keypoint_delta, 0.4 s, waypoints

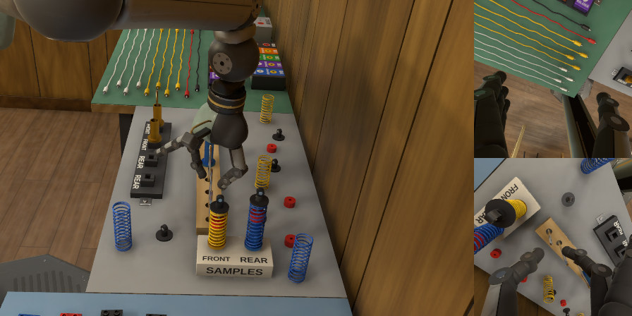R -2 509 704, -9 99 6, -86 -10 51, 26, tips 0 -22 145, 23 102 129, 0 21 147, -23 99 133. L -219 372 1342, 0 100 0, 37 0 -93, 126, tips 0 76 145, 23 -74 147, 0 -74 147, -23 -74 147. Base. Camera 1451, 5 55 83, 100 -8 0

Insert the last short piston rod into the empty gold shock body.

R500502500504501497496501501t500499500i500501499m500500500r500504496 L500500500499500501499500501 B500500500
